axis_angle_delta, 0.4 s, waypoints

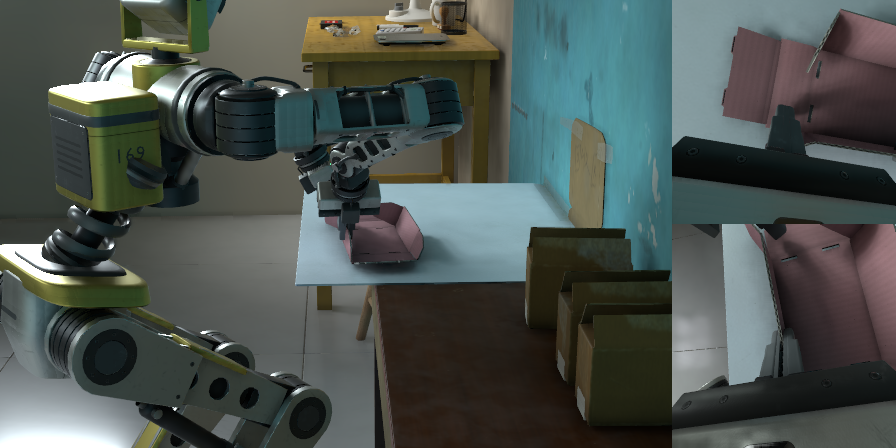R 444 96 37, 28 49 -83, 87 -50 0, 2. L 534 222 28, 40 -24 -89, -51 -86 0, 0. Base. Camera -745 -1535 631, 56 78 -28, 81 -58 -1

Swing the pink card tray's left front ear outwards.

right position: 0.0 -0.2 -0.4; rotation: -0.78 0.57 -0.25 1.8; gripper: 0.0
left position: 0.8 -1.6 0.2
base: 0.0 0.0 0.0
